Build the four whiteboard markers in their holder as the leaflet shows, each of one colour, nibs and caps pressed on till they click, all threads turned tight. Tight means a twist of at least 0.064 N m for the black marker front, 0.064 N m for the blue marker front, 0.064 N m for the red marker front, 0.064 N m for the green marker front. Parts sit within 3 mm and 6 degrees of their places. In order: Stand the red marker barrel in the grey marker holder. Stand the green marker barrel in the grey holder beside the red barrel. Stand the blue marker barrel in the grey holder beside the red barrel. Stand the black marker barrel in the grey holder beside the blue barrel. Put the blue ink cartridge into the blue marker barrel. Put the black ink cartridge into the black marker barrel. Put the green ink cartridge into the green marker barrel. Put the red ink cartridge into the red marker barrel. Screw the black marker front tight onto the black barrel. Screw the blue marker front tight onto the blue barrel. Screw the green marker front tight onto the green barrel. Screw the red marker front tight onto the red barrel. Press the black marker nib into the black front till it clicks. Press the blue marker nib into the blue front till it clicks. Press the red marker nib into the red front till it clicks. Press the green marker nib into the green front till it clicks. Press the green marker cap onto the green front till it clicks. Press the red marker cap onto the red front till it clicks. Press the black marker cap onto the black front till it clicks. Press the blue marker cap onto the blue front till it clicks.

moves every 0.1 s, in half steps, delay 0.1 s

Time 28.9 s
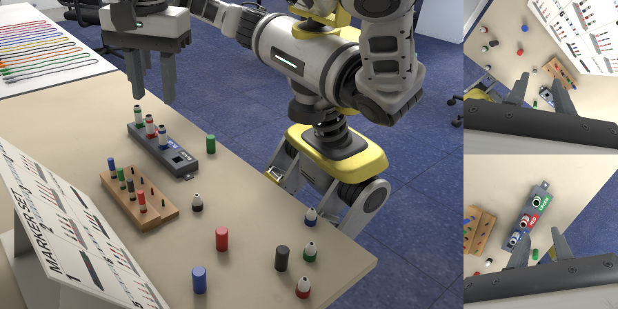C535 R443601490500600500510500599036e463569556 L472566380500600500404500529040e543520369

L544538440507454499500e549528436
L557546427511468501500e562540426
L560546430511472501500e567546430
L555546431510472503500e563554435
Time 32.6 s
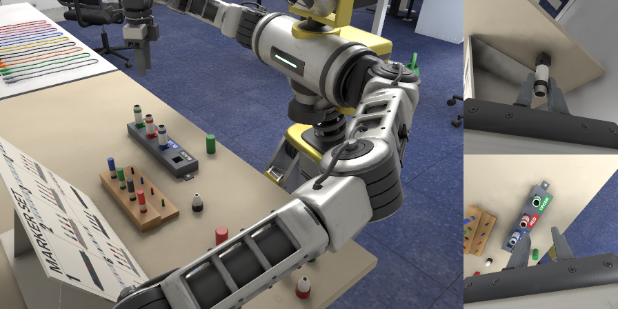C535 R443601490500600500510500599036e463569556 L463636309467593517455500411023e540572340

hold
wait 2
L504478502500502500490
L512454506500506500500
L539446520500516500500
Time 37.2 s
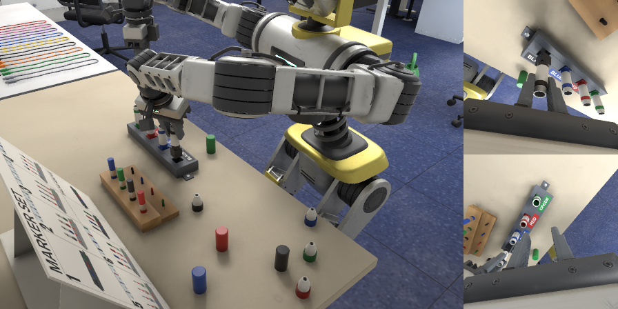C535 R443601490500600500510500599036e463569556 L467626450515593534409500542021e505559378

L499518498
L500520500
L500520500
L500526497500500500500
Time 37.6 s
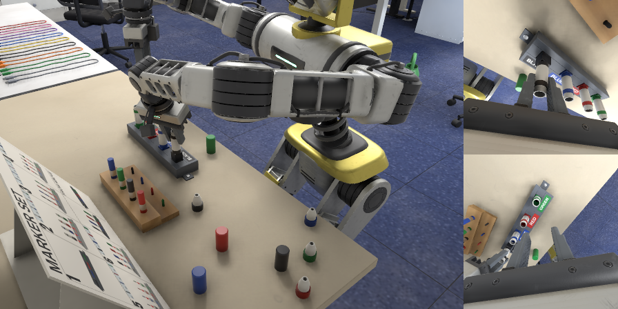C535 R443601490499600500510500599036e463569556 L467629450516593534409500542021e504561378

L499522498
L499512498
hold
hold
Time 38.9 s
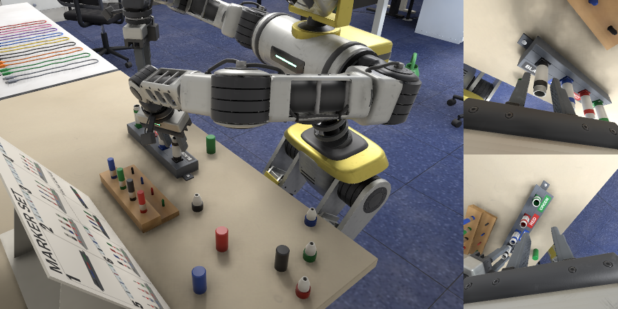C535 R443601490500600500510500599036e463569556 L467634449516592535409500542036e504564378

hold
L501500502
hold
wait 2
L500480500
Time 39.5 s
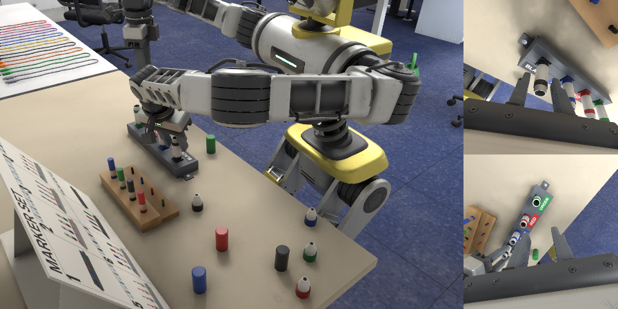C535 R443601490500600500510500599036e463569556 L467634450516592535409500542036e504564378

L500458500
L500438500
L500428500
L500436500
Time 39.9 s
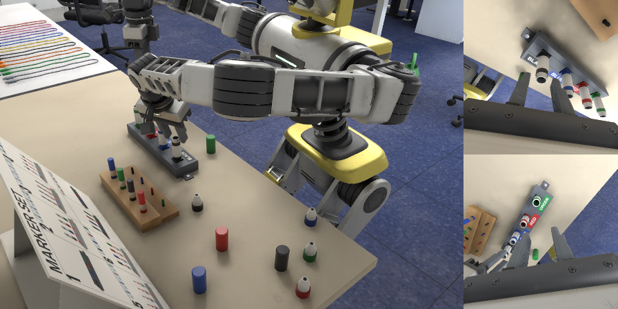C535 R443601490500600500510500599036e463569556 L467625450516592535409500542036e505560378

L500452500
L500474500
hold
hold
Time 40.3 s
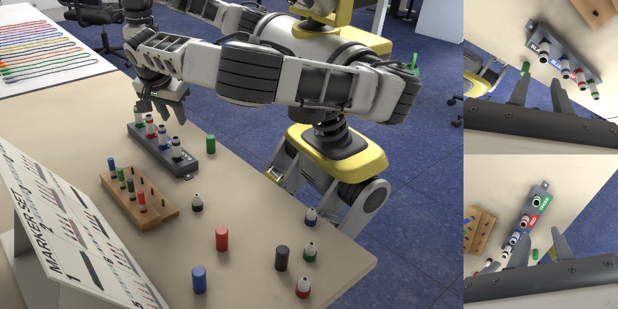C535 R443601490500600500510500599036e463569556 L467614450516593535409500542036e506554378

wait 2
B499500501
B495500510
L500500500 B489500525
R502498499 B483499542
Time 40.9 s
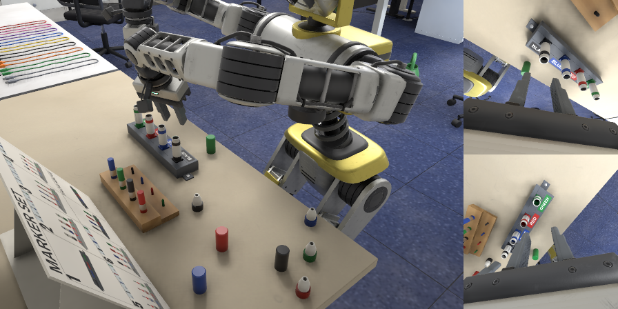C535 R443601489500600500509500600036e462569555 L468615449516592535409500541036e508554378

B477499555
L502500499 B474499562
R500500500 B474499563
R499500498 B476498559
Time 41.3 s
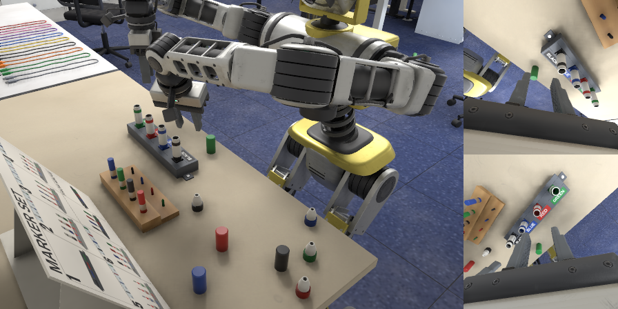C535 R448601476500600500494500600036e457569545 L479614441510592537404500527036e529554377

B480499549
B486499534
R500500503 B493500516
L496500501
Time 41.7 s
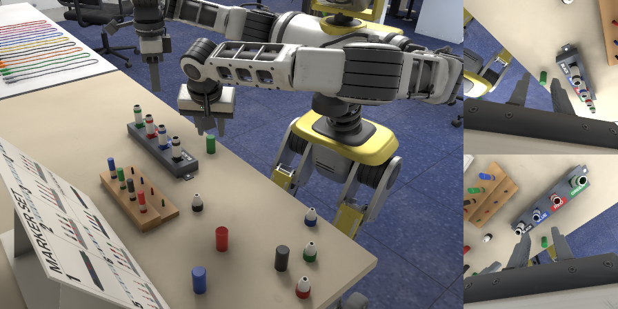C535 R455601465500600500479500598036e453569534 L490614435504592538401500512036e550554379

hold
L500500500
hold
hold
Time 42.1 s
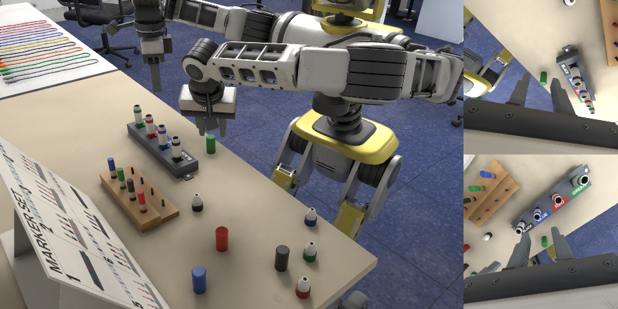C535 R455601465500600500478500598036e453569534 L490614435504592538401500511036e551554379

R489508486500498500492
R477518467
R466528450500496500500
R456536441500496500500
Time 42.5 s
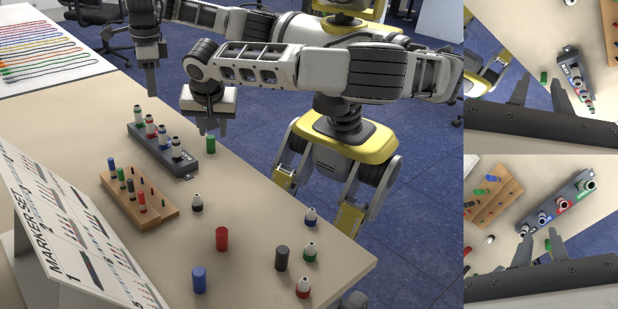C535 R451603460500600500477500597028e451569531 L490614435504592538401500511036e551554379

R452538436500496500500
R454538435500496500500
R455538436498494501500
R453540437498494501500e490500445
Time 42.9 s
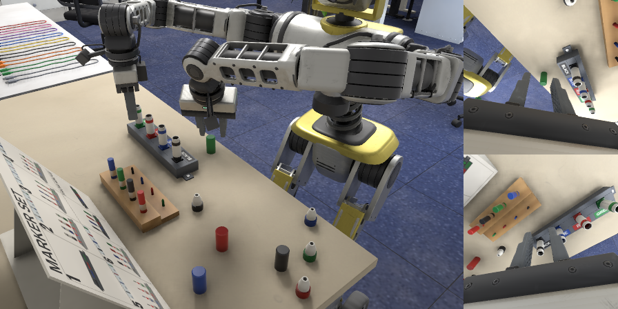C535 R441612446501600500473500596028e447569519 L490614435504593538401500511036e551554379

R453542437498496501500
R457544439498496501500
R468544456500496500500
R480538475
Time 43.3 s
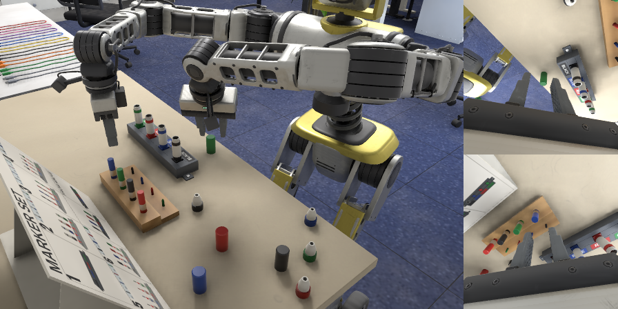C535 R432621433501600500470500595028e445570505 L490614435504592538401500511036e551554379

R491522489498498501500
hold
R500500500
hold
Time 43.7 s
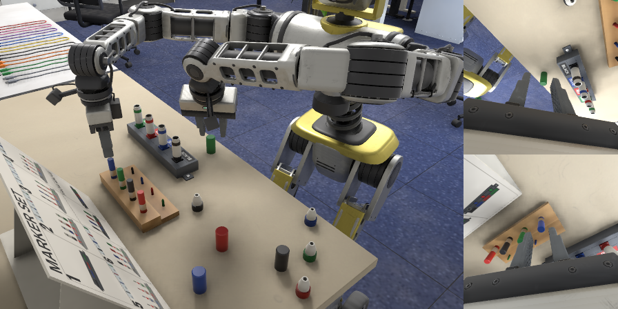C535 R430625431500600500469500595028e445572502 L490614435504592538401500511036e551554379

R500502500
R500514500
R501528502
R501530502
R500526500
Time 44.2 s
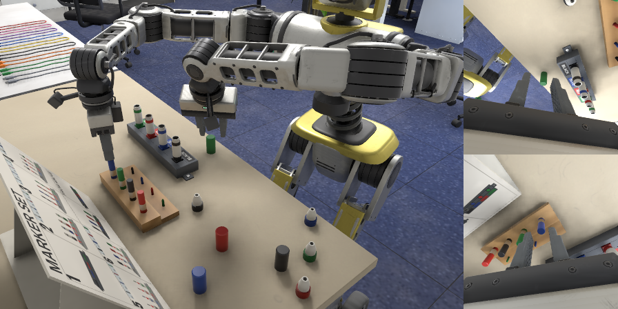C535 R430628431500600500469500595028e445573502 L490614435504592538401500511036e551554379

R500518500
R500514500
R500508500
R500504500501500502500
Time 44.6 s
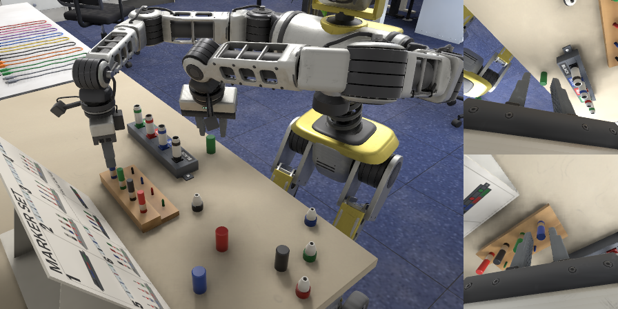C535 R430633431500600500469500595028e445575502 L490614435504592538401500511036e551554379

R500500500
R500498500500500500479
hold
hold
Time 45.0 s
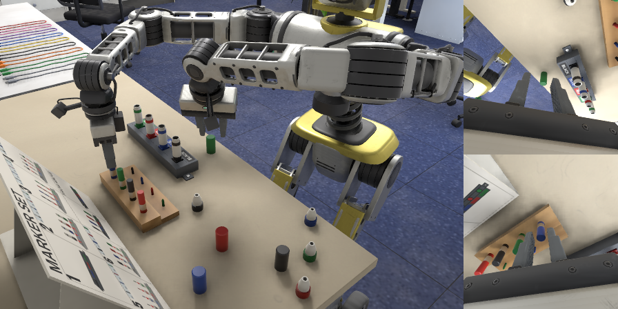C535 R430633431500600500469500595014e445575502 L490614435504592538401500511036e551554379

hold
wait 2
R500476500
R500448500
R504420505
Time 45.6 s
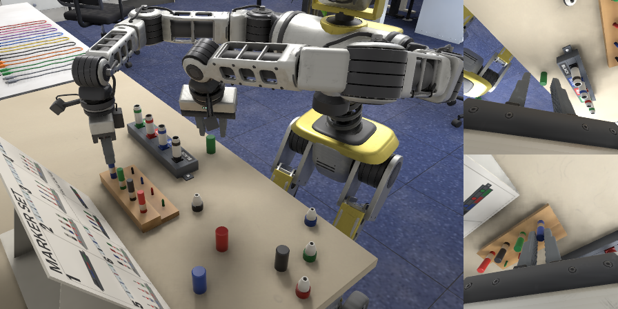C535 R430629431500600500469500595013e445575502 L490614435504592538401500511036e551554379

R511406514
R527412532
R544430552
R554456569e509486567
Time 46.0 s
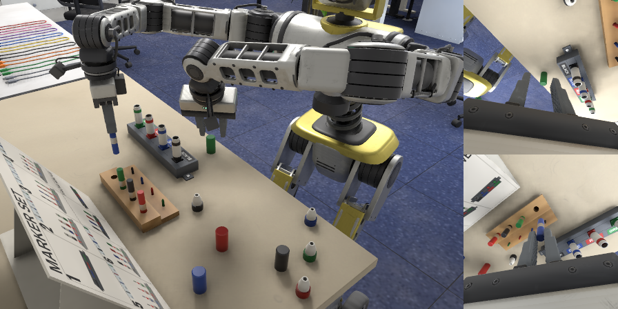C535 R434611436499600500469500595013e445569505 L490614435504592538401500511036e551554379

R562476579e513494579
R567488582
R566494581
R554500569
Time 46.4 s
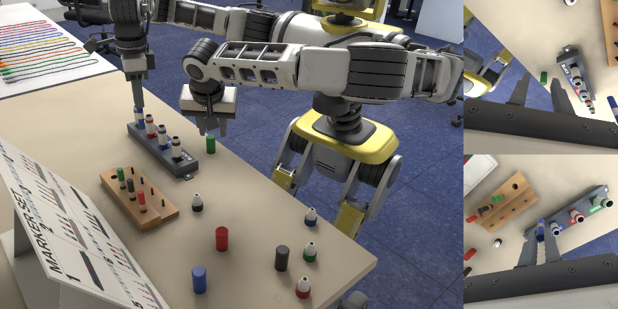C535 R448605453499600499469500595013e448567522 L490614435504592538401500511036e551554379

R541502549
R524502527
hold
hold
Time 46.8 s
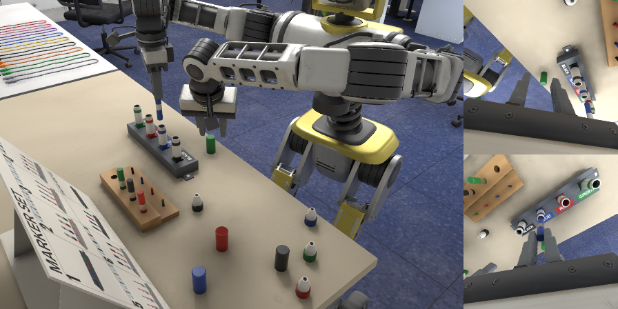C535 R456605462500600500469500595013e452570532 L490614435504592538401500511036e551554379

hold
R500508500
R500518500
R500520500498500501500
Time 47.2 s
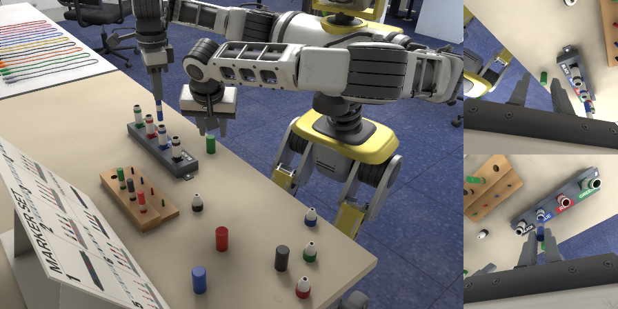C535 R456607462500600500469500595013e452570532 L490614435504592538401500511036e551554379

R500518500
R500518500
R500522500
R500530500
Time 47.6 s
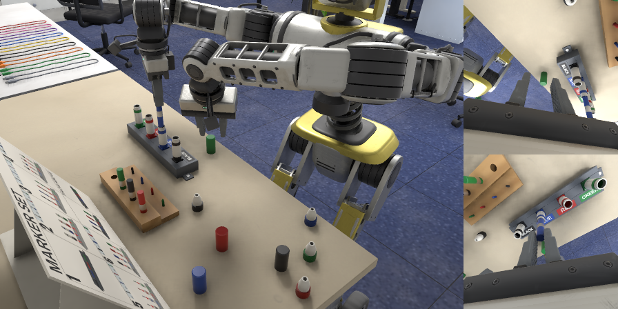C535 R455611462499600499469500595013e452571533 L490614435504592538401500511036e551554379

R500538500
R500544500
R500546500
R500538500
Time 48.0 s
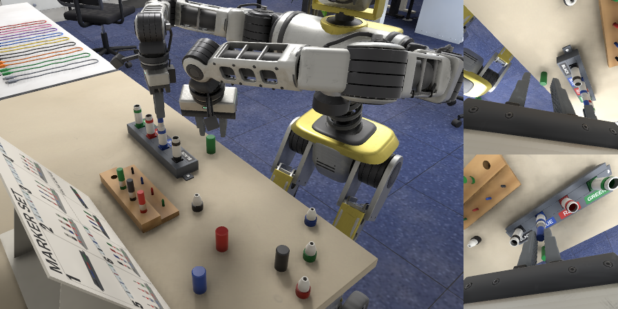C535 R456620462500600500469500595013e453573534 L490614435504592538401500511036e551554379

R500528500
R500520500
R500512500
R500506500
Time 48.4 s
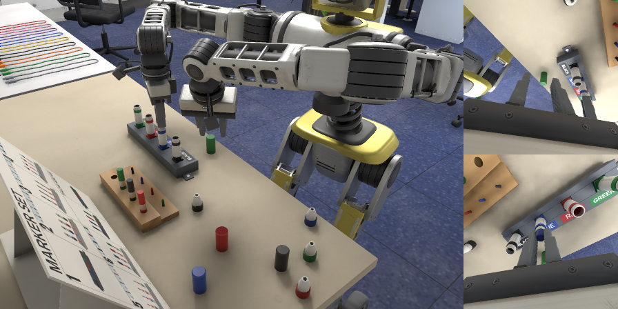C535 R455626462499600499469500595013e453574535 L490614435504592538401500511036e551554379

hold
hold
R500502500500500500511
hold
hold
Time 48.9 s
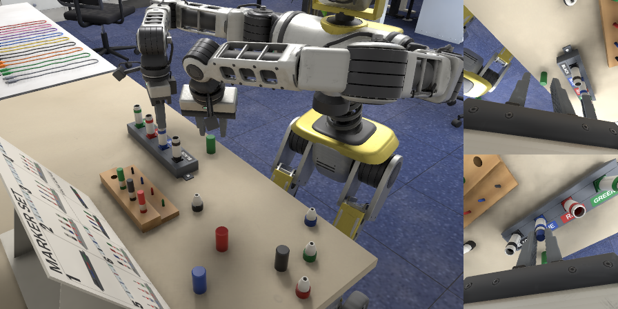C535 R456626462499600499469500595025e453575535 L490614435504592538401500511036e551554379

hold
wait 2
R500478500 L513484490
R499456493 L527468476
R494454464 L546462459
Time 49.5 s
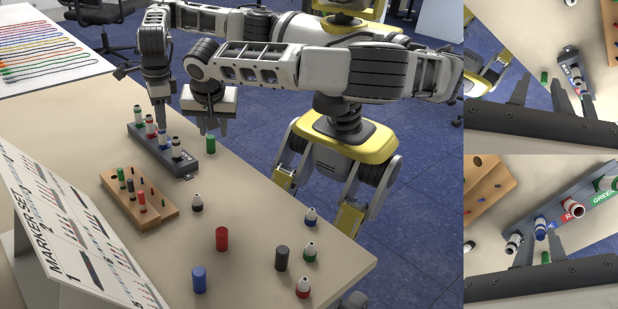C535 R455624462499600499469501595024e453574535 L491613434504592538401500511036e552553378

R488464433502500499504e473476430 L559464446
R485478416 L569472439
R482488410 L572480436
R482498410 L572484436
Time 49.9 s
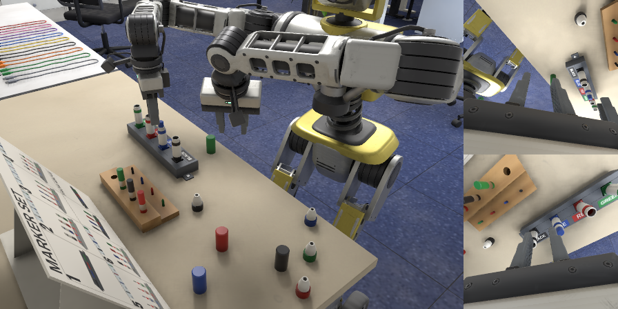C535 R453616450500600500469500595028e448570521 L504606423504593538401499511036e566549369

R482502410 L572488436
R482504410 L572490436
R484508408 L573492435
R484520411e506500414 L573494435
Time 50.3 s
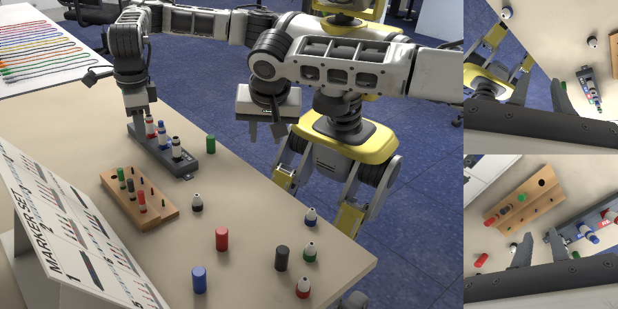C535 R449616430500600500469500595028e445569501 L520603408503592538401499511036e585550361

R484530418e511502423 L570494437
R488538443 L559494449
R493542472 L543496464
R495528491 L522496483
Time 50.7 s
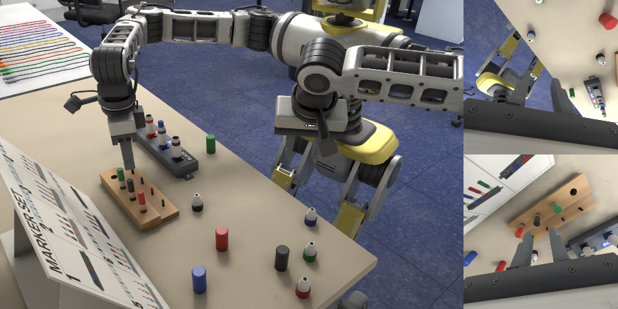C535 R446622413500600500469500595028e447569485 L535601395504592538401499511036e603553357

hold
L500500500
hold
hold
hold
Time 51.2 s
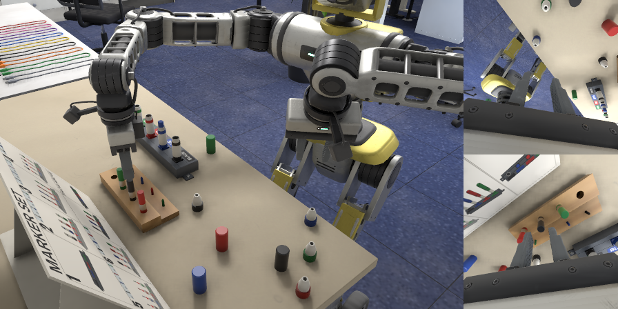C535 R446625412500600500469500595028e447571484 L538601393504592538401500511036e606553357

L499500498
L498500497
hold
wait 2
R500516500
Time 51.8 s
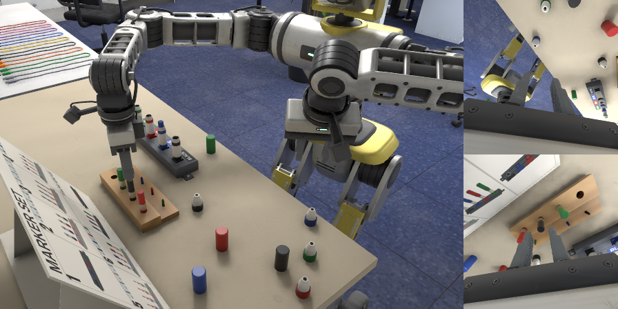C535 R446625412500600500469500595028e447571484 L537601392504592538401500511036e606553357

R500530500
R500532500
R500526500
R500520500
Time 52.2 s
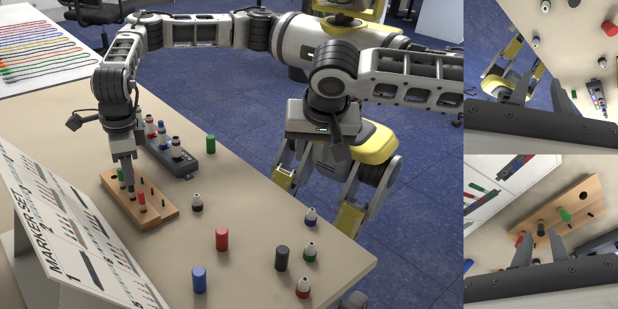C535 R446630412500600500469500595028e447573484 L537601392504592538401500511036e606553357

R500514500
hold
hold
R500500500500500500479
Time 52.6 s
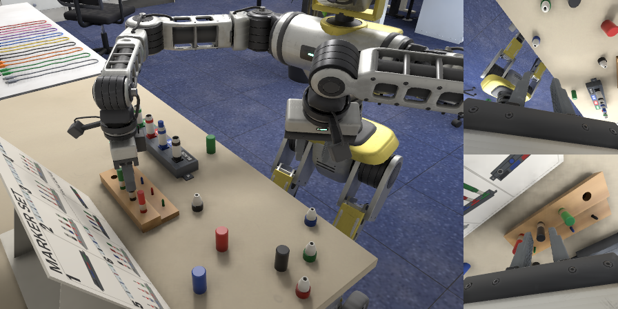C535 R446633412500600500469500595028e447575484 L537601392504592538401500511036e606553357

hold
hold
hold
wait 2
R500478500
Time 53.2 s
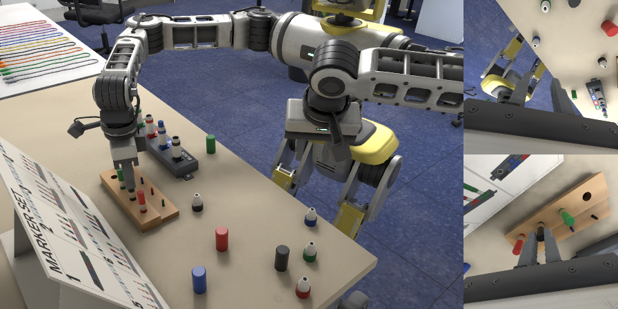C535 R446633412500600500469500595013e447575484 L537601392504592538401500511036e606553357

R500454500
R501430502
R505418509
R514418525
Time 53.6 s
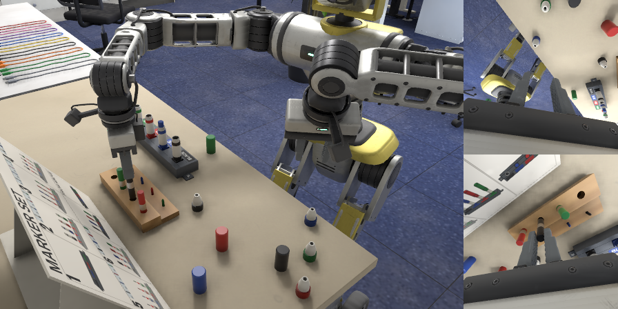C535 R446624412500600500469500595013e447571484 L537601392504592538401500511036e606553357

R522428541
R531448559
R540466570
R543480578e496492569
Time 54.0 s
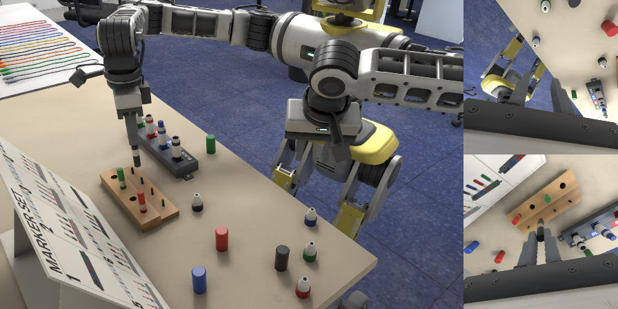C535 R451609420499600499469500595013e446565492 L537601392504592538401500511036e606553357

R545490579e499496570
R545496579e501502570
R543498578e505504568
R536500566
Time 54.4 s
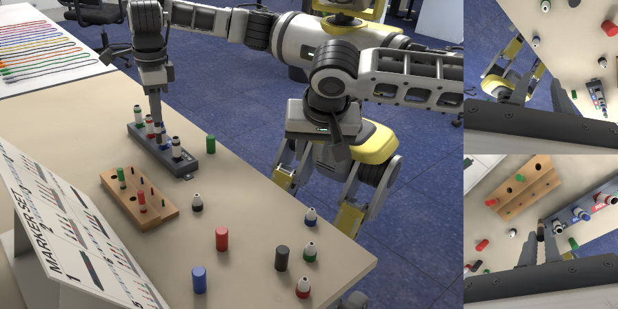C535 R459606436499600499469500595013e446564508 L537601392504592538401500511036e606553357

R527500547
R515500526
hold
hold
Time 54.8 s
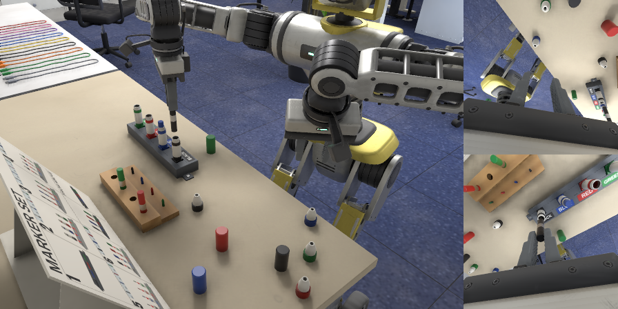C535 R466605449500600500469500595013e447565517 L537601392504592538401500511036e606553357

hold
hold
R500510500
R500518500
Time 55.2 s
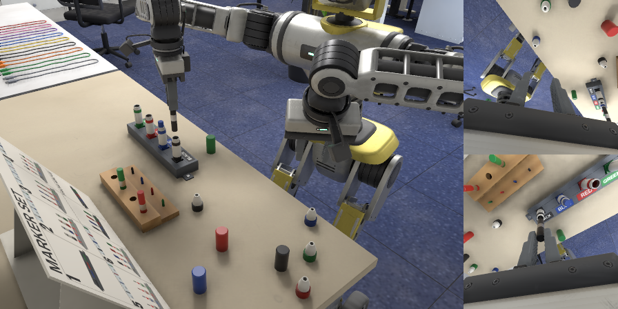C535 R466606449500600500469500595013e447565517 L537601392504592538401500511036e606553357

R500518500
R499516498
R499518498
R500522500
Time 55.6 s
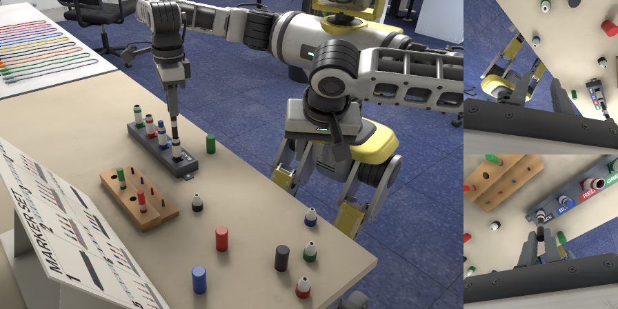C535 R466610448500600500469500595013e447567517 L537601392504592538401500511036e606553357

R500530500
R500538500
R500544500
R503546500
